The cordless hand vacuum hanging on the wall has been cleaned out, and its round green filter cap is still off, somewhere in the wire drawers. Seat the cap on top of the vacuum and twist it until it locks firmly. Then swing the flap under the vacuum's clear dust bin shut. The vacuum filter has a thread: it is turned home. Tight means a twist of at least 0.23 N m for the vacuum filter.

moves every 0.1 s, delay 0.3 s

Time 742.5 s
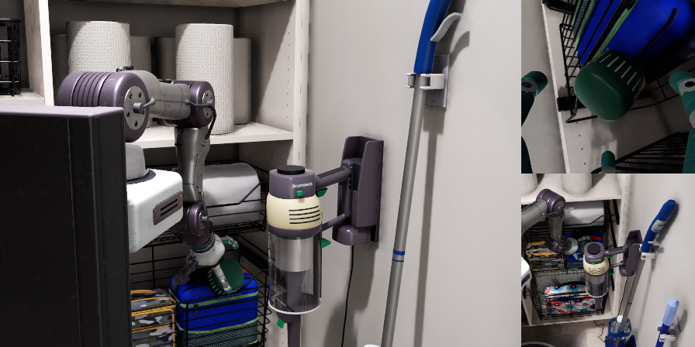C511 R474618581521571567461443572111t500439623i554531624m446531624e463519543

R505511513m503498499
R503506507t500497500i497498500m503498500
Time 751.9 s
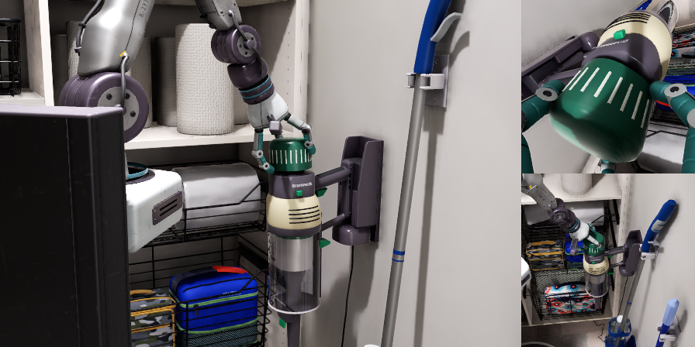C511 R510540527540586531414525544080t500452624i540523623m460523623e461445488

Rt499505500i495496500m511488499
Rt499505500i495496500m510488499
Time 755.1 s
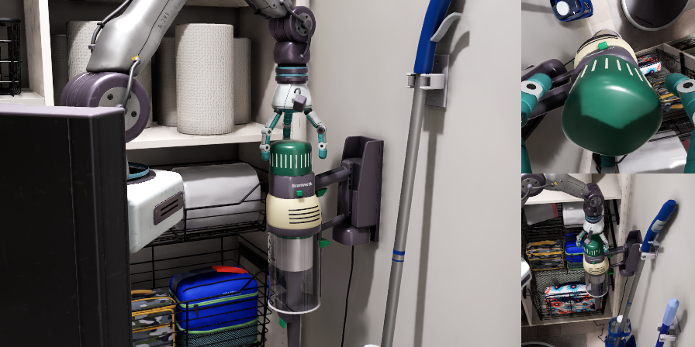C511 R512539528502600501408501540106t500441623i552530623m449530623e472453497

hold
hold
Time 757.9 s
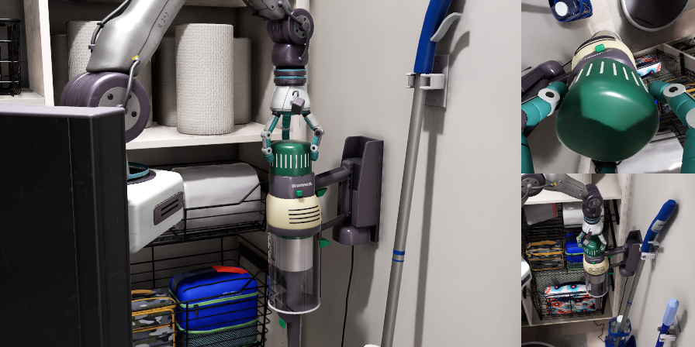C511 R511540527502600501408501540076t500454623i540523623m463522623e472452497

hold
hold
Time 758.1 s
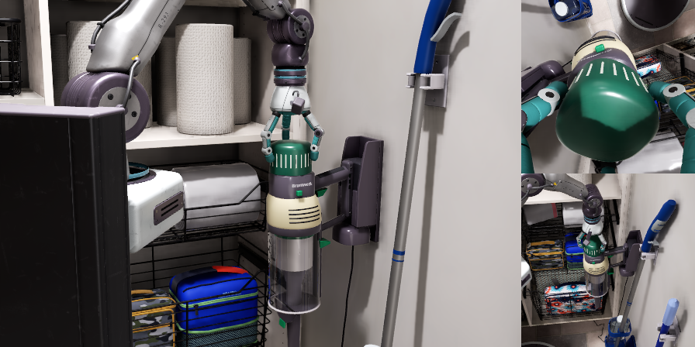C511 R511540527502600501408501540074t500455623i538522623m464521623e472452497

Rm512493498
hold
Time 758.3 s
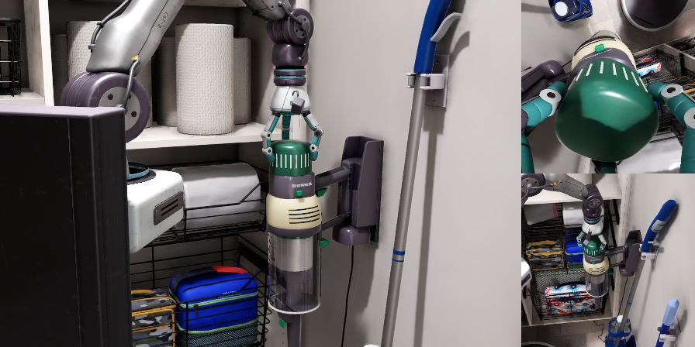C511 R511540527502600501408501540073t500456623i538522623m464521623e472452497

hold
hold
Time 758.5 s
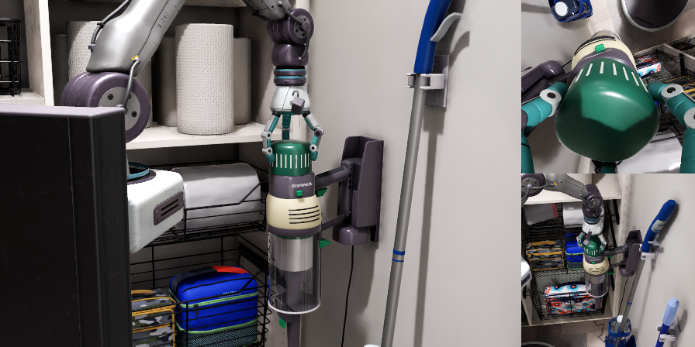C511 R511540527502600501408501540073t500456623i538522623m464521623e472453497

hold
R500501500500502500500
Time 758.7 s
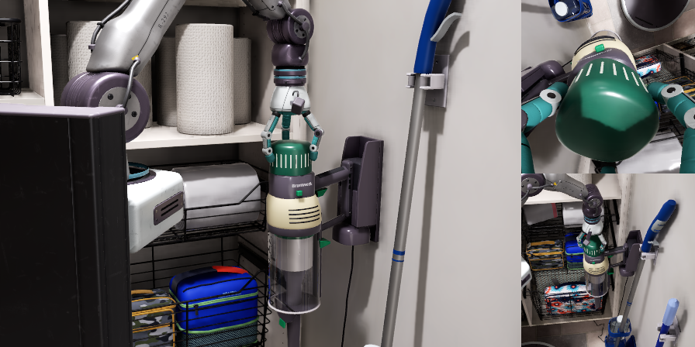C511 R511540527502600501408501540073t500456623i538522623m464521623e472453497

R500502500500505500500
R501502500500509500500
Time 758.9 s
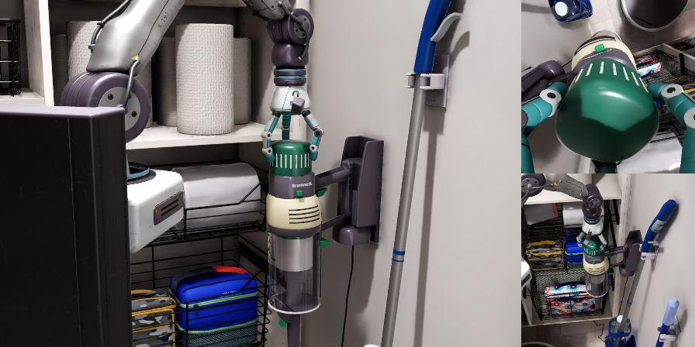C511 R511540527502600501408501540073t500456623i538522623m464521623e472453497

R501502500500513500500
R501502500501518500500
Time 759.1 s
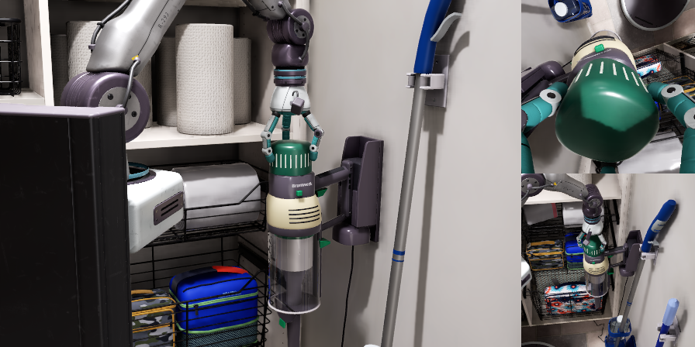C511 R511540527502600501409501542073t500456623i538522623m464521623e472453497

R501502500501521500500
R501503500501524500500
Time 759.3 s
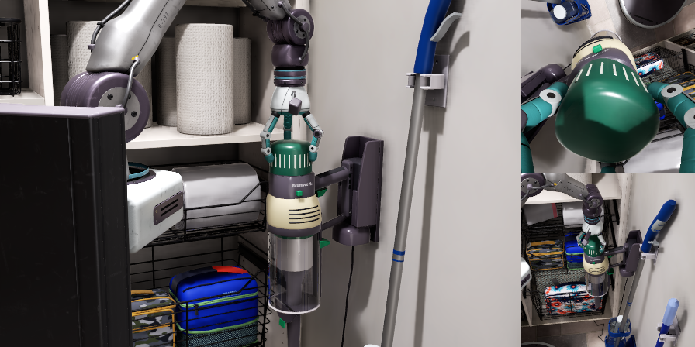C511 R511540527502600501412501548073t500456623i538522623m464521623e472453497

R501503500500527501500
R501503500500530501500
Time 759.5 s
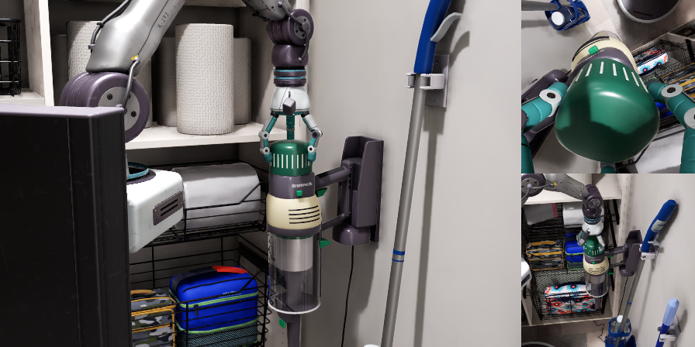C511 R511540527502600502421501562073t500456623i538522623m464521623e472453497

R501503500501532501500
R501503500501533500500
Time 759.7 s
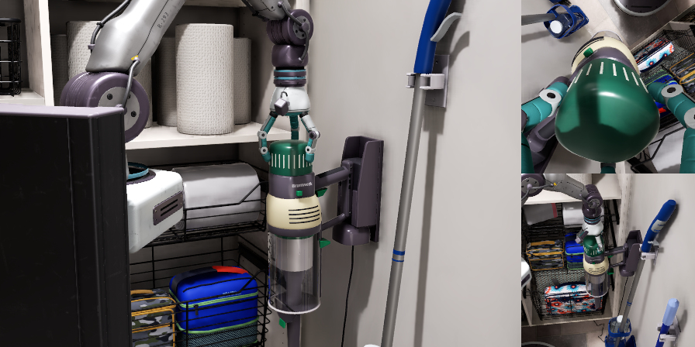C511 R512540527502600502433500575073t500456623i538522623m464521623e472453497

R501503499501533501500
R501503499501533501500
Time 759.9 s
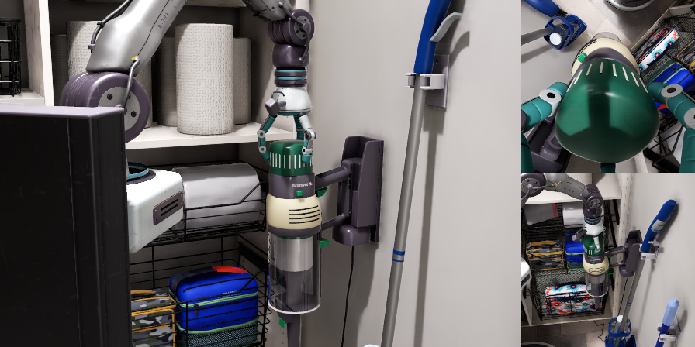C511 R512541527502600501451500587073t500456623i538522623m464521623e472453497

R501503499501532501500
R501503499501532501500
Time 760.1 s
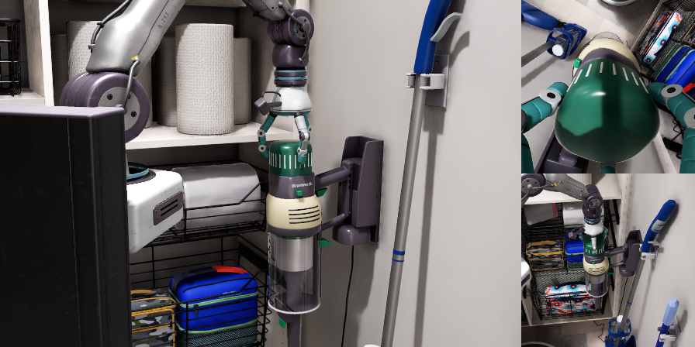C511 R512541527502600502466499594073t500456623i538522623m464521623e472453497

R501503499501533501500
R501503499501533501500
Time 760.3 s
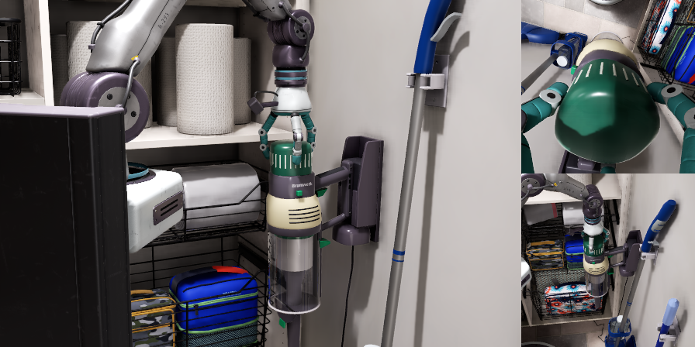C511 R512541527502600502493499600073t500456623i538522623m464521623e472453497

R501503499501533501500
R501503499501533501500
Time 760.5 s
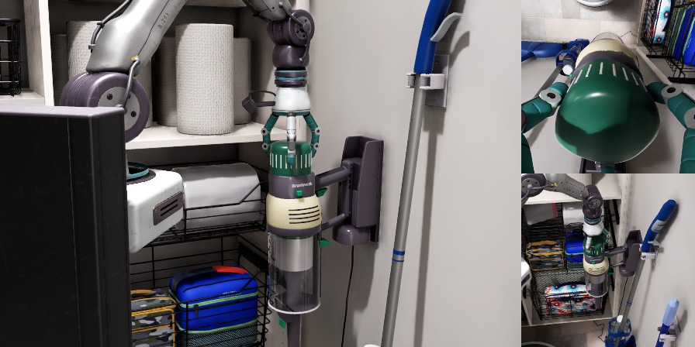C511 R512541527502600502515498599073t500456623i538522623m464521623e473453497

R501503499501534501500
R501503499501534501500
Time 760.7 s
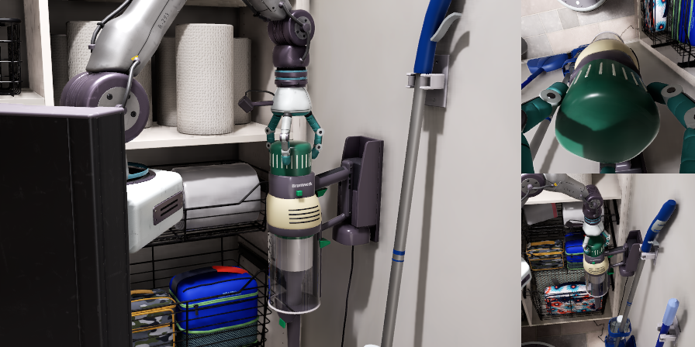C511 R512541527502600502531498595073t500456623i538522623m464521623e473453497

R501503498501535501500
R500502499501535501500
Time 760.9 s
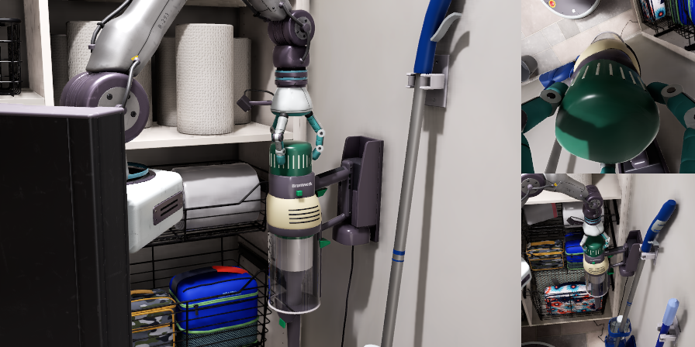C511 R512541527502600502555497583073t500456623i538522623m464521623e473453497

R499501500500533501500i487492498m509494499
R500501500500522501500
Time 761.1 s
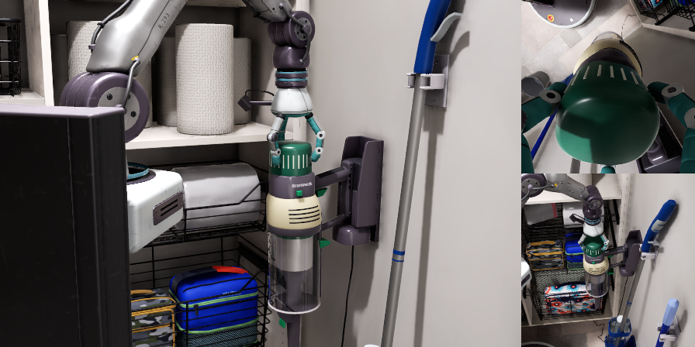C511 R512541527502600502573497569073t500455623i539522623m466520623e473453497

hold
hold
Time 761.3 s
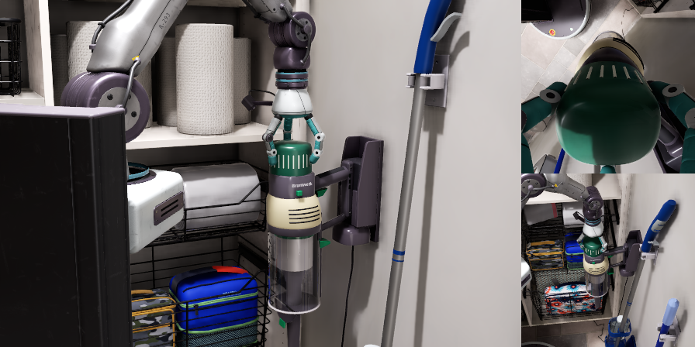C511 R512541527502600502583497556073t500455623i539522623m465520623e473453497

hold
Rt500505501i491494500m505496500
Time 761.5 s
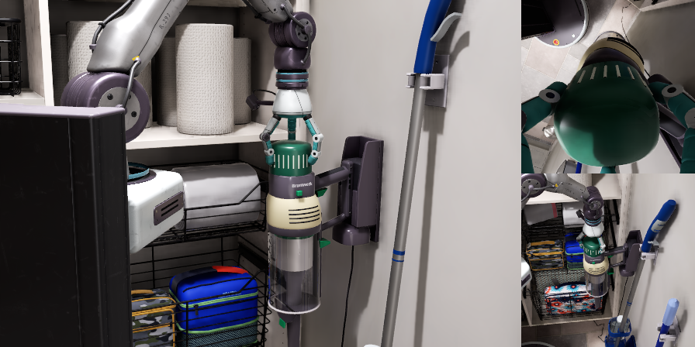C511 R512542526502600501589498545072t500455623i538522623m466520623e473453497

Rt500490501i508504502m489506502
Rt500463493i531518494m465520494
Rt500455486i542524484m451528480
R500500500t500459478i540523475m458524474
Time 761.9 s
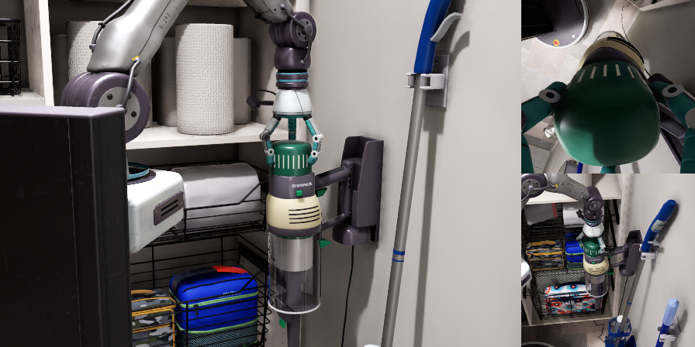C511 R512542526502600501589498545073t500454623i538522623m465520623e473453497

Rt500477482i524514479
Rt500488487i512507486m490506488
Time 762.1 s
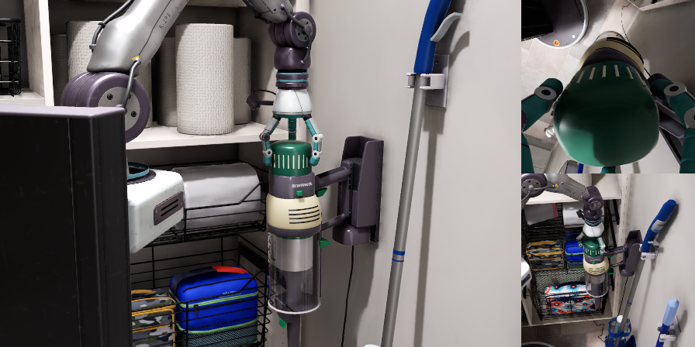C511 R512542527502600501590498544097t500442624i547527625m455526625e473453497

Rt500495495
hold
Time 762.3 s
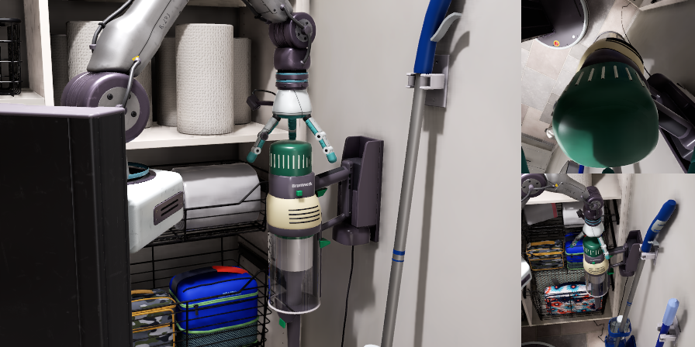C511 R512542527502600501590498544119t500407608i581547608m418548606e473453497

R500493500i502501497
R499481500
